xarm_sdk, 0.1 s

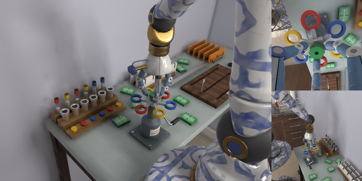R 375 -102 188, 0 0 -100, 74 -67 0, 41, tips 0 -28 146, 25 14 146, -25 14 147. Base. Camera -12 408 653, 55 -60 -58, -71 -70 5
arm.set_servo_cartesian([375.4, -101.9, 188.0, 179.9, 0.2, 47.9])
arm.set_gripper_position(244)
arm.move_thumb(0.0, -28.3, 146.3)
arm.move_index(24.6, 14.1, 146.5)
arm.move_middle(-24.7, 14.1, 146.5)
base.move(0.0, 0.0, 0.0)

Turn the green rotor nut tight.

arm.set_servo_cartesian([375.3, -101.8, 187.6, 179.9, 0.2, 78.3])
arm.set_gripper_position(245)
arm.move_index(24.3, 14.1, 146.2)
arm.move_middle(-24.6, 14.1, 145.8)
